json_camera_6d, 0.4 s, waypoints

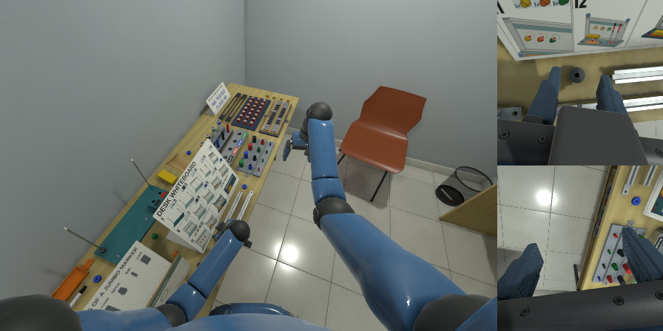R 196 -32 849, -12 59 80, -99 -6 -11, 94. L -125 289 907, -42 30 86, 59 -63 51, 44. Base. Head 0 52. Camera 961, 0 -62 -78
{"right": {"position": [0.196, -0.032, 0.849], "rotation": [0.014, 0.807, -0.591, -0.992, -0.062, -0.108], "gripper": 0.094}, "left": {"position": [-0.125, 0.289, 0.907], "rotation": [-0.692, -0.717, -0.085, 0.590, -0.629, 0.507], "gripper": 0.044}, "base": [0.000, 0.000, 0.000], "head": [-0.001, 0.900]}

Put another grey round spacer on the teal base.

{"right": {"position": [0.196, -0.032, 0.850], "rotation": [0.014, 0.807, -0.591, -0.992, -0.062, -0.108], "gripper": 0.094}, "left": {"position": [-0.137, 0.302, 0.935], "rotation": [-0.602, -0.760, -0.244, 0.594, -0.631, 0.499], "gripper": 0.044}, "base": [0.000, 0.000, 0.000], "head": [0.000, 0.902]}
